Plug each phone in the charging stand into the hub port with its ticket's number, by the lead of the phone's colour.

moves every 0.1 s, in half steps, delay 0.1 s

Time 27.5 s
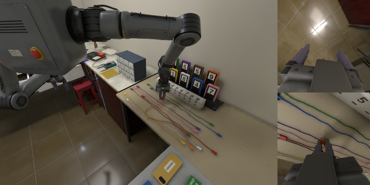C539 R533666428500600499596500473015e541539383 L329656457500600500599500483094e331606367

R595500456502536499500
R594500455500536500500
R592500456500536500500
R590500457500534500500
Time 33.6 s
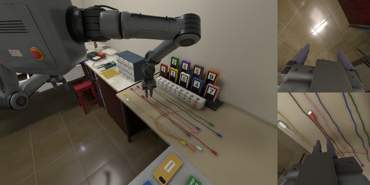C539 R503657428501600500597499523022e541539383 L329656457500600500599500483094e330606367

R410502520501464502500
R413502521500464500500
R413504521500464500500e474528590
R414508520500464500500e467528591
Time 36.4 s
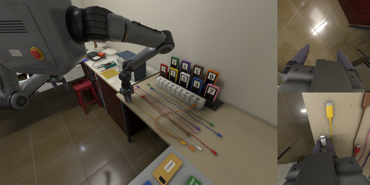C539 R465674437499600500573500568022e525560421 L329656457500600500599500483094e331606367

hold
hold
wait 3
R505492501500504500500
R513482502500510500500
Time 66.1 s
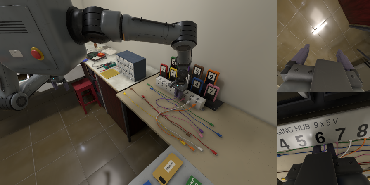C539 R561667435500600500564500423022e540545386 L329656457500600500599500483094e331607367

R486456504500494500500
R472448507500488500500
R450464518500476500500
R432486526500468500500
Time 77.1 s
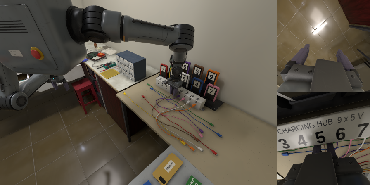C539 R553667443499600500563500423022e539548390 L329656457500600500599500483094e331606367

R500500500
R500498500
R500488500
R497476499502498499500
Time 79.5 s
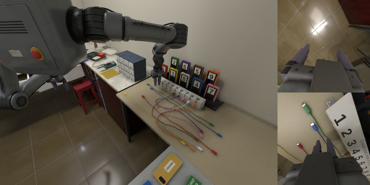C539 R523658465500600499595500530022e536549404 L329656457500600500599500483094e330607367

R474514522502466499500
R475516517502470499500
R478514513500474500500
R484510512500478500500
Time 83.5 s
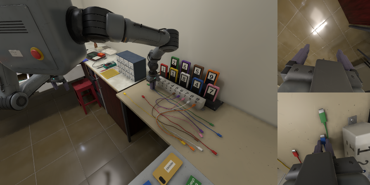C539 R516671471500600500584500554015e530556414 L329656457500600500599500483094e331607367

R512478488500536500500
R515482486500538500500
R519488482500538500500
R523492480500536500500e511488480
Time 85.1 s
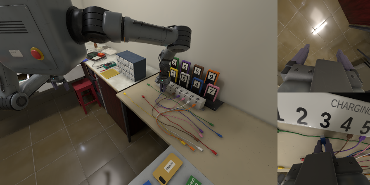C539 R535666452500600500585499447015e538550395 L329656457500600500599500483094e331607367

R528502484500532500500
R523500489500526500500
R517500493500520500500
R511500496500514500500
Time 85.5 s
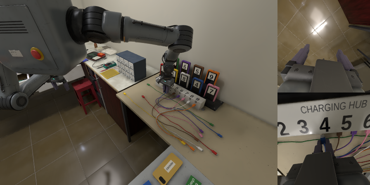C539 R541666449500600499570499428015e538549392 L329656457500600500599500483094e331607367

R507500496500508500500
R503500498500504500500
R502500499
hold
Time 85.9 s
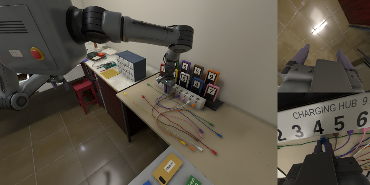C539 R543666448500600500564500423015e538549392 L329656457500600500599500483094e331607367

hold
R504500507
R510500513500502500500
R511500515
R509500511
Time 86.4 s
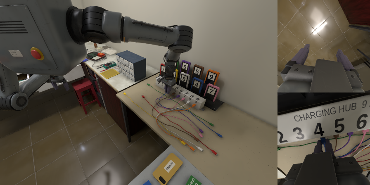C539 R544666449500600499563500423015e538549393 L329656457500600500599500483094e330607367

R511498510502500499500
R514496513505500497500
R520490518506502494500
R530486527509502492500
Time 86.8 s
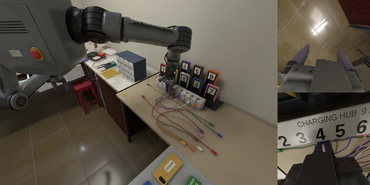C539 R545666451500600500563500423015e538550394 L329656457500600500599500483094e330607367

R535482533511504491500
R537478536512504488500
hold
R528484528508502493500
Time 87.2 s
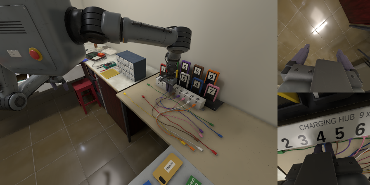C539 R547666452502600502562500422016e538550394 L328656456500600500599500483094e330607367

R514492513502500499500
R502502499497496502500
R498504497498496504500
R498504497
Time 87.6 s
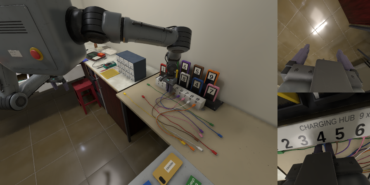C539 R547666452501600500563500422015e538550395 L329656457500600500599500483094e331607367

R496504498498500501500
hold
hold
R498504497498500501510
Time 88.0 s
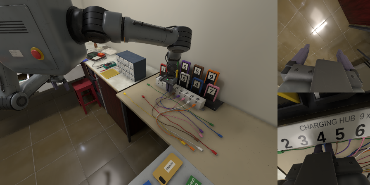C539 R547666452501600500563500423015e538550395 L329656457500600500599500483094e331607367

R498504497498500501507
hold
hold
hold
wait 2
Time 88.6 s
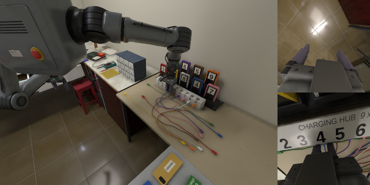C539 R547666452500600500563500423022e538551395 L329656457500600500599500483094e331607367

hold
hold
R497490499
R495476499500498500500
R489460497500492500500
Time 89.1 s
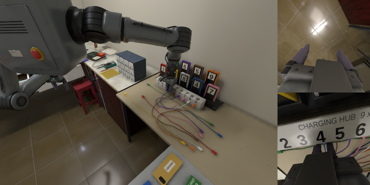C539 R546666452500600499563500423022e538550395 L329656457500600500599500483094e331607367

R480452493500484500500
R468464493500474500500
R461482493500468500500
R459496494500466500500
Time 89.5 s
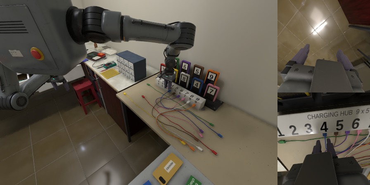C539 R542657451500600500572500431022e539546390 L329656457500600500599500483094e331607367

R459500494498464501500
R459502494498462501500e500494504
R459502496501464502500
R459502496501464502500
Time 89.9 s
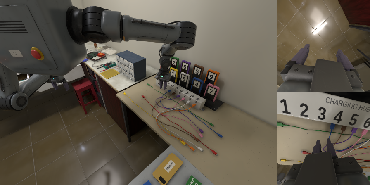C539 R533656449500600499588499453022e539545390 L329656457500600500599500483094e331607367

R458502492500464500500
R458502492500464500500
R459502494500464500500
R460502495500464500500
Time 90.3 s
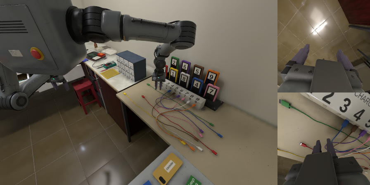C539 R524657448500600500598500479022e539545390 L329656457500600500599500483094e331606367

R460502495500464500500
R459502494500464500500
R459502494500464500500
R459504494500464500500
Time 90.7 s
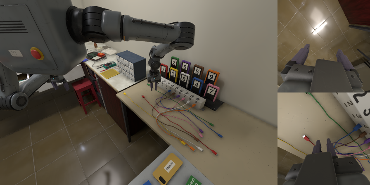C539 R515657447500600500600500507022e539546391 L329656457500600500599500483094e331606367

R459506494500464500500
R462510494500464500500
R464512493500464500500
R465514495500466500500
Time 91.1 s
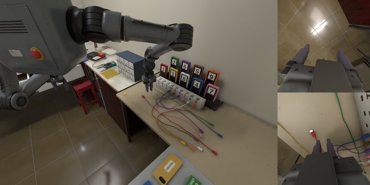C539 R506659446500600500594500534022e538548394 L329656457500600500599500483094e331606367

R466516497500468500500
R473514497500474500500
R479512496500480500500
R486508496500486500500
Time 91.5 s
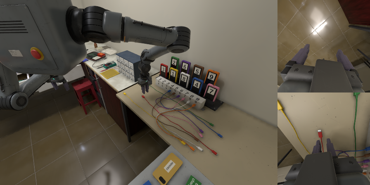C539 R499662445500600500583500556022e537551397 L329656457500600500599500483094e331606367

R490506499500490500500
Re499496510
hold
hold
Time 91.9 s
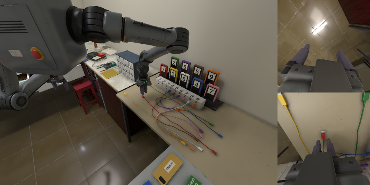C539 R497663445500600500578500562022e537552398 L329656457500600500599500483094e331606367

hold
R500506500500504500500
R500516500500508500500
R499528498498514501500
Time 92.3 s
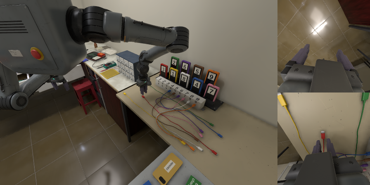C539 R497664445500600500579500561022e537552399 L329656457500600500599500483094e331606367

R499536498498516501500
R497536499500514500500
R497532499500508500500
R500524500
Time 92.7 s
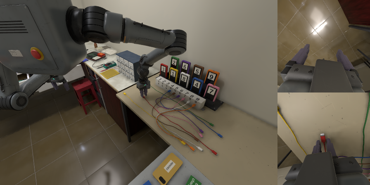C539 R496671445500600499585500552022e535556400 L329656457500600500599500483094e331606367

R500514500
R502506499
hold
hold
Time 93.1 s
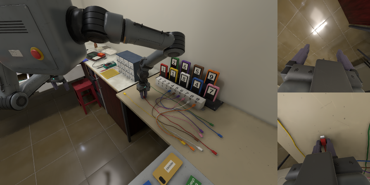C539 R496674445500600499586500551022e534557401 L329656457500600500599500483094e331606367

hold
R500500500500500500478
hold
hold
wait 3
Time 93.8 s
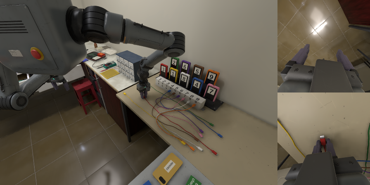C539 R496674445500600499586500551016e534557401 L329656457500600500599500483094e331606367

hold
hold
R501494502500504500500
R502490503500510500500
R506482503500516500500
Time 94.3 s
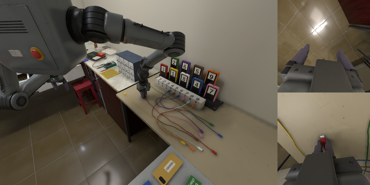C539 R497674445500600499587500549015e534557401 L329656457500600500599500483094e331606367

R509476504500522500500
R516474507500530500500
R521476508500534500500
R525480511500536500500
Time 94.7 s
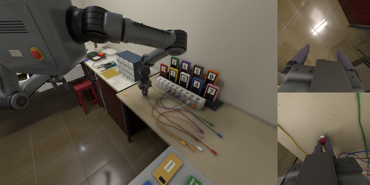C539 R499669446500600499595500532015e536555399 L329656457500600500599500483094e331606367

R528486512500536500500
R533492513500534500500
R537496516500534500500
R539500515500536500500
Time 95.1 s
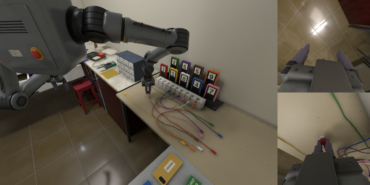C539 R506666449500600499600500506015e537553397 L329656457500600500599500483094e331606367

R539500515500536500500
R539500515500536500500
R539500515500534500500
R540500516502534499500
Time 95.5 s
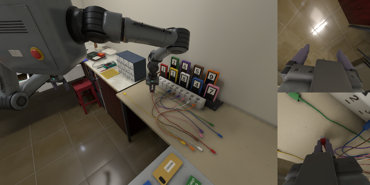C539 R515666452499600499598500478015e537552397 L329656457500600500599500483094e331606367

R539500515500536500500
R539500515500536500500
R539500515500534500500
R539502515500534500500e499496510
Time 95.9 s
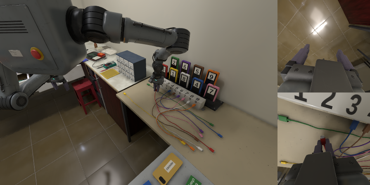C539 R524666455499600500588500453015e537552397 L329656457500600500599500483094e331606367

R538502513500534500500
R536502509501532497500
R532504502499528498500
R527504498500524500500
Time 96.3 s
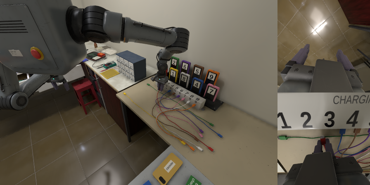C539 R531667457500600500574500432015e536552398 L329656457500600500599500483094e331606367

R521504497500518500500
R514502496500512500500
R506502499500508500500
R504502500
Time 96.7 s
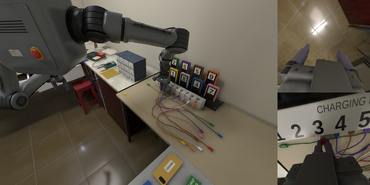C539 R535667456500600500565500424015e536553398 L329656457500600500599500483094e331606367

hold
hold
hold
R504498507
R508498514501500502500
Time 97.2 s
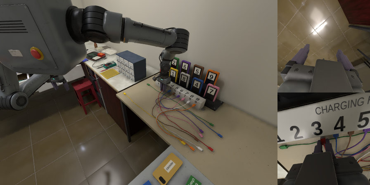C539 R536667456500600500564500423015e536553398 L329656457500600500599500483094e331606367

R511500515
R511500510
R511498510502500499500
R513494514502502496500
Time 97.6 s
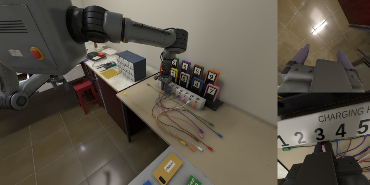C539 R538667459499600500564501423015e536554400 L329656457500600500599500483094e331606367

R520490518506502494500
R527484526509502492500
R531480529509504492500
R532478530509504492500
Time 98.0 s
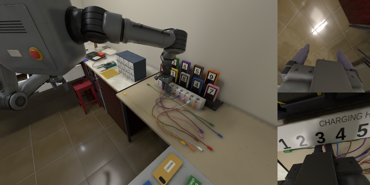C539 R540667461500600502563501423015e536554400 L328656456500600500599500483094e331606367

R532476530
R530478527
R515488514503500498500
R500498500497498502500
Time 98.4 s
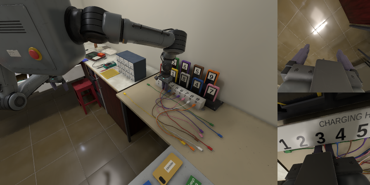C539 R540667461500600502563501422015e535554401 L328656456500600500599500483094e330606367

R496500498497498502500
hold
hold
hold
